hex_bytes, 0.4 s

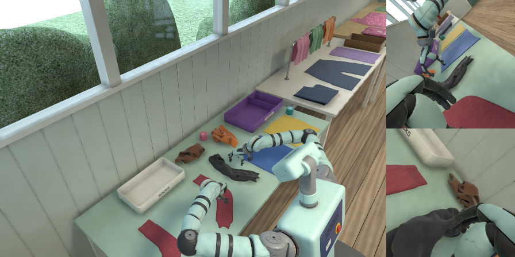R 200 1180 1245, -5 100 2, -87 -5 49, 58, tips 13 4 105, 17 74 105, 3 75 105. L 93 1135 962, 6 99 13, -44 14 -89, 40, tips 13 -13 104, 18 -65 105, 4 -66 105. Base. Camera 1267, -3 59 80, 100 5 0

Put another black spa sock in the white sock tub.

94E7D78018008008004768008008008008008008008008008008008008008008008118008008008008008008008008008696B8806
